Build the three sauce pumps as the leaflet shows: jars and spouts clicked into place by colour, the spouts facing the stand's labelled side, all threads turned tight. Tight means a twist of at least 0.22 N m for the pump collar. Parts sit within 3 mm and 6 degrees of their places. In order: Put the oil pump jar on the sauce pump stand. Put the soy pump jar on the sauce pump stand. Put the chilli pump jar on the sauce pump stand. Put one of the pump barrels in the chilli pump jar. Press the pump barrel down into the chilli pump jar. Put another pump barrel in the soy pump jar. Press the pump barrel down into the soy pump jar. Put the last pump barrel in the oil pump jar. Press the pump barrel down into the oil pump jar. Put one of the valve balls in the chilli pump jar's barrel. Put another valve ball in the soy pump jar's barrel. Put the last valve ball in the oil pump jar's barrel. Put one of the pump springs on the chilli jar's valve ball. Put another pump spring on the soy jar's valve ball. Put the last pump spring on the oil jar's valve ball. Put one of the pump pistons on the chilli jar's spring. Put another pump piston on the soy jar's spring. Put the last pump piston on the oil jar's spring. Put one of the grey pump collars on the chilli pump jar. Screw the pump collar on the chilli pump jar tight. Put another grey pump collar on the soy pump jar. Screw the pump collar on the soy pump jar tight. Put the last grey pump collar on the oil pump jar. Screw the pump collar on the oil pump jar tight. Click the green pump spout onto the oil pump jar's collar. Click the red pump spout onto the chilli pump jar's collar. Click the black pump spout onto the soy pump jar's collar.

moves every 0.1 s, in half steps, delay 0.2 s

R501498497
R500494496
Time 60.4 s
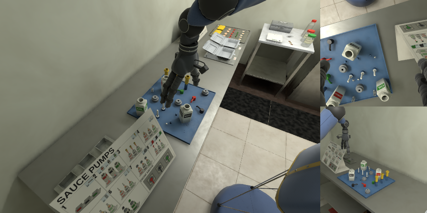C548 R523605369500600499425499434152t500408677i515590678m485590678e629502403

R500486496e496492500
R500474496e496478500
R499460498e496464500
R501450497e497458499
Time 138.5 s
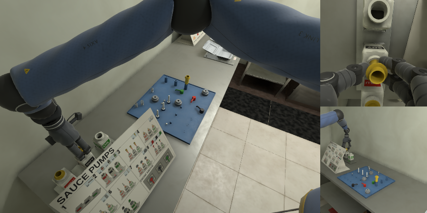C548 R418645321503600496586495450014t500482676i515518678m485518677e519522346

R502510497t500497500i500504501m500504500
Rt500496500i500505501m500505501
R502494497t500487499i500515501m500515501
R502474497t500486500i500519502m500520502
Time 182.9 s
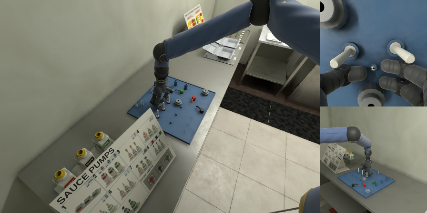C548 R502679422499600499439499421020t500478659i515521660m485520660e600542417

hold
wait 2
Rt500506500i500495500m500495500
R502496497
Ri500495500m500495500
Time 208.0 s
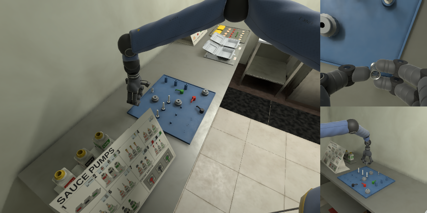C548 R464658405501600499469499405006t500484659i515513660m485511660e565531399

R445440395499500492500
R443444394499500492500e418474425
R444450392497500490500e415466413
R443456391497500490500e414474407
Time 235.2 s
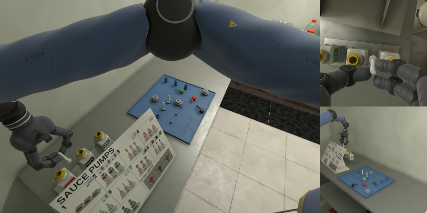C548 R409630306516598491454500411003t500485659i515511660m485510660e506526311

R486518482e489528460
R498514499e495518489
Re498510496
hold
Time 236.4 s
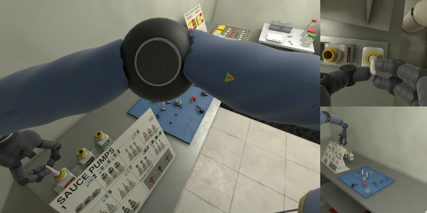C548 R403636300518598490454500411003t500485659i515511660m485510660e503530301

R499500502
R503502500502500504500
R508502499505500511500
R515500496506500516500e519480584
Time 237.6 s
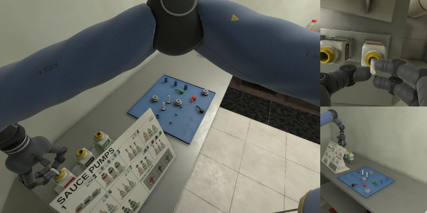C548 R405640299500600498454498411003t500485659i515511660m485510660e510525326

hold
hold
hold
R504498498
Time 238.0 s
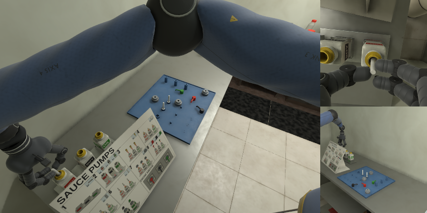C548 R405640300500600497454498411003t500485659i515511660m485510660e510524326

hold
R504498498
hold
hold
hold
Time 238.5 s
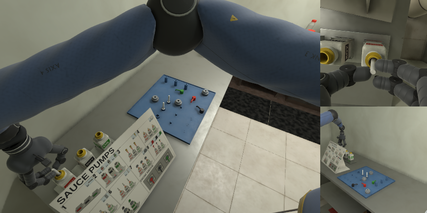C548 R405641300500600497454498411003t500485659i515511660m485510660e510524326

hold
Ri500499500
Rt500498500i500502500m500502500
Rt500497500i500503500m500503500
Rt500495500i500505500m500505500
Rt500493500i500508500m500509500
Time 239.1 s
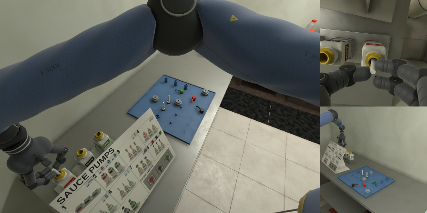C548 R405641300500600497454498411006t500484659i515512661m485511660e510524326

Rt500496500
hold
hold
hold
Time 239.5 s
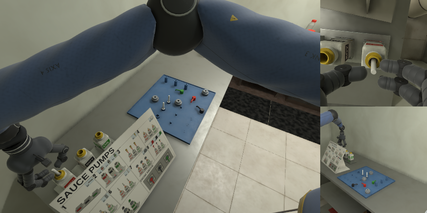C548 R405641300500600497454498411019t500478659i515520661m485519660e510524326

Rm500501500
hold
R501488498
R501472498
R506454502
R513446509
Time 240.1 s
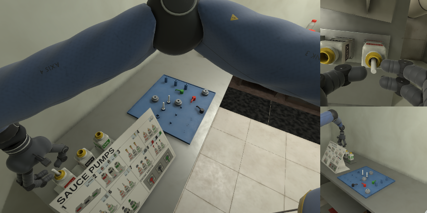C548 R405638300500600497454498411020t500478659i515520661m485521660e511523326

R531452529500498500500
R556468556
R574484579500496500500e549474596
R583498591500494500500e558476602
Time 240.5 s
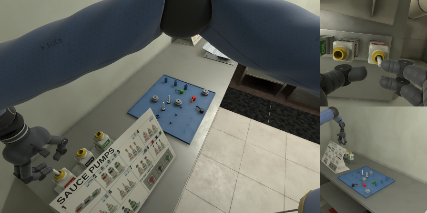C548 R411629306500600498454498411020t500478659i515520661m485521660e516516335

R586504593500494500500e562482600
R586508590498494499500e564490597
R586512590500494497500
R584512589501494498500
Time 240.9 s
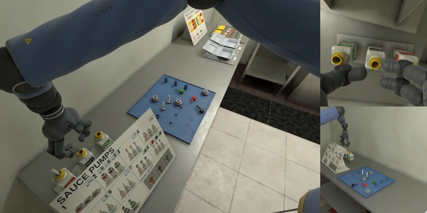C548 R429630325499600498458498409020t500478659i515520661m485521660e530510358

R584512592501494498500e567500582
R585512592500494500500e570496577
R586512590500492500500e573498574
R584514589500492500500e574502569
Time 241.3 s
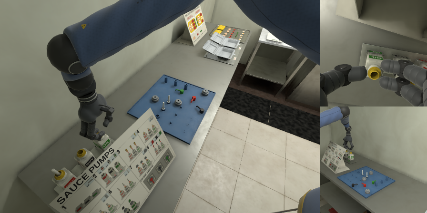C548 R446634345499600498462498407020t500478659i515520661m485521660e546508376

R583512591501492498500e574500562
R586512590501492498500e575504560
R586512590501492498500e580516564
R584514589500494500500e585536570
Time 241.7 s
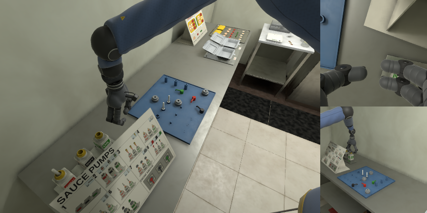C548 R464637364499600498468498405020t500478659i515520661m485521660e563507390

R584514589501494498500e585536563
R585514592501494498500e583522552
R584516589501494498500
R582520588503494500500e586540551
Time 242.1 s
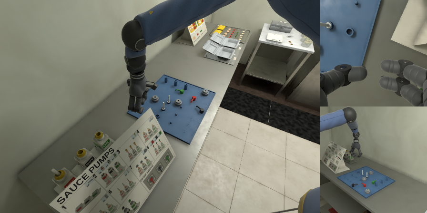C548 R481641383499600498473498404020t500478659i515520661m485521660e582512404

R580530584503494500500e583552549
R575540580500494500500e571546538
R561546566
R544552546503498500500
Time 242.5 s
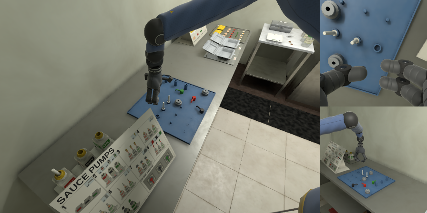C548 R498647402498600498477498403020t500478659i515520661m485521660e600520413

R527548524503498500500
R513534509
R506518502e503528507
hold
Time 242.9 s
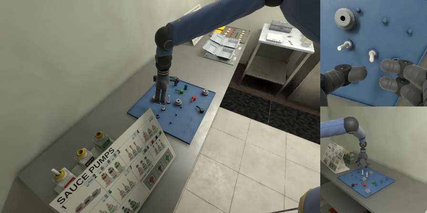C548 R504657409499600499478499402020t500478659i515520661m485521660e605526416

hold
hold
hold
hold
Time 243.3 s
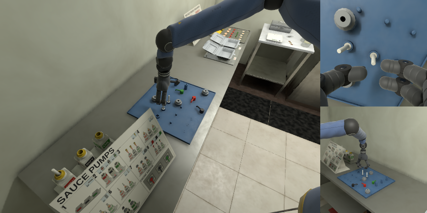C548 R505658409499600499478499402020t500478659i515520661m485521660e605528416

hold
R498496499
hold
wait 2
R500510497
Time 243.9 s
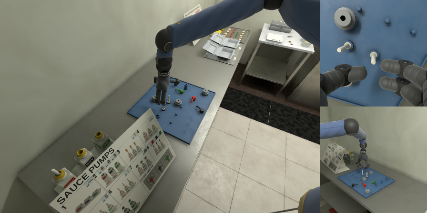C548 R504658409499600499478499402020t500478659i515520661m485521660e605528416

R500524497
R500538497
R500542497
R500534497
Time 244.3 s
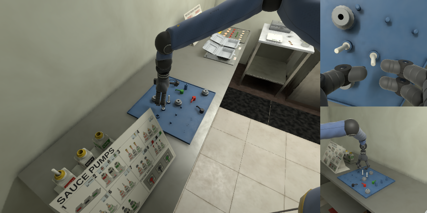C548 R504663409499600499478499402020t500478659i515520661m485521660e603530416

R501520496
R502506497
hold
hold
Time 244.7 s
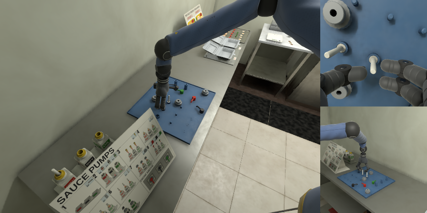C548 R504669409499600499478499402020t500478659i515520661m485521660e602534417

hold
Rt500505500i500495499m500496500
Ri500494499m500495500
Rt500505500m500495500
Rt500504500i500495500m500495500
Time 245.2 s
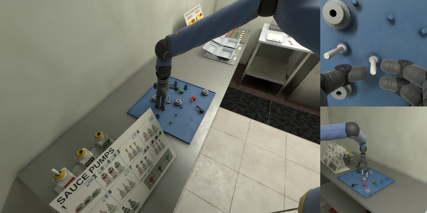C548 R504669409499600499478499402015t500481659i515518660m485519660e603534417

Rt500503500i500496500m500495500
Rt500503500i500495500m500495500
Rt500504500i500495500m500495500
Rt500499499i500501500m500495500
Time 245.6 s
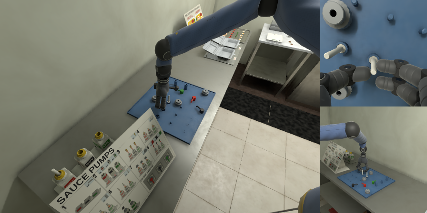C548 R504669409499600499478499402005t500485659i515512660m485513660e603534417

Rt500500499i500500499m500501500
Rm500502500
Rt500501500i500498500m500501500
hold
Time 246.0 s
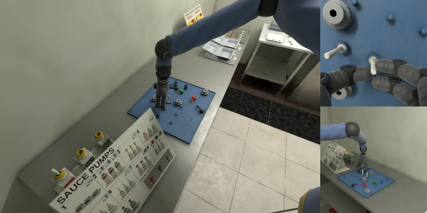C548 R504669409499600499478499402003t500485659i515512660m485509660e603534417

hold
hold
R500480497
R500462497
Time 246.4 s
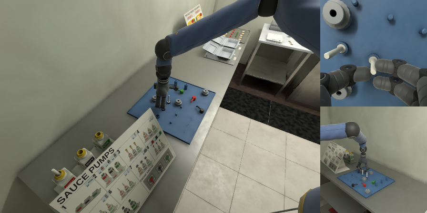C548 R504669409499600499478499402002t500486659i515511660m485510660e603534417

R493440490e499470494
R483428478500500497500e484462488
R458420456e456462479
R436426435499500494500e429466469
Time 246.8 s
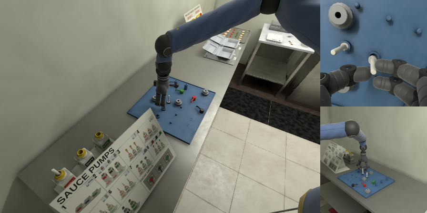C548 R503660408498600499478499402002t500486659i515511661m485510660e603527416

R419438418499500494500e410470461
R414450410499500494500e398480454
R414462407499500494500e394488449
R411466408497500493500e390490441
